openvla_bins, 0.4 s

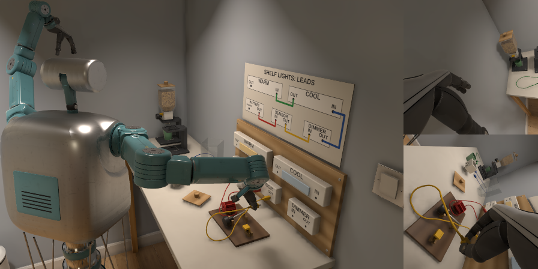R 170 234 995, 35 83 43, -32 -32 89, 3, tips 16 35 124, 16 59 125, 6 45 63. L -675 -409 1483, 0 94 34, -30 32 -90, 96, tips 15 12 123, 21 -106 124, 4 -106 125. Base. Camera 706, 0 -94 -34

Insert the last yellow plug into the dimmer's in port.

128 128 128 128 128 128 0 128 128 128 128 128 128 128 128 128 128 128 128 128 128 128 255 128 128 128 128 128 128 128 128 128 132 64 146
